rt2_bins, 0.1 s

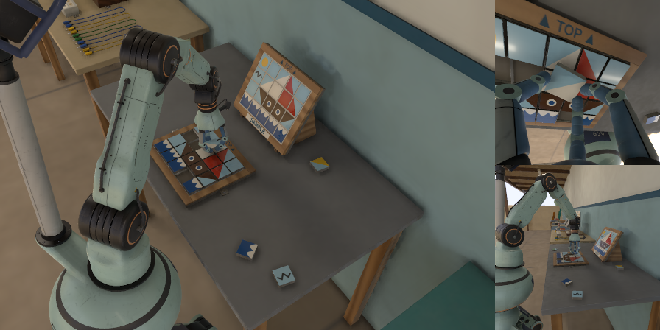R 429 103 70, -8 -14 -99, -50 -85 16, 37, tips 0 -53 147, 11 7 146, -12 7 146. Base. Camera -298 -577 1074, 54 40 -74, 60 -80 1

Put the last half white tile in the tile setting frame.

0 129 144 127 127 128 139 215 128 128 128 128 128 128 128 128 128 128 128 128
